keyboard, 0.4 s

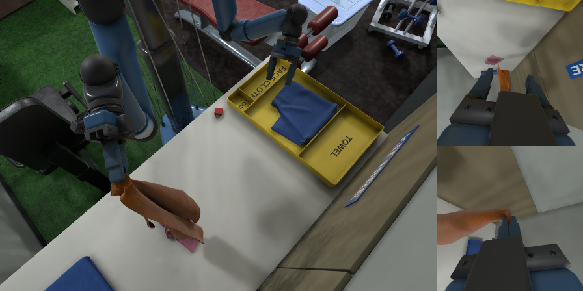R -217 505 163, 23 26 -94, -19 -93 -30, 5. L 193 840 644, -23 68 -69, 75 -33 -57, 72. Base. Camera 1206, -4 91 41, 100 4 0

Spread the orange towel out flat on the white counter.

R> d48 w21 k1 q7 j1 x5 L> a6 r3 s8 k4 j1 z5
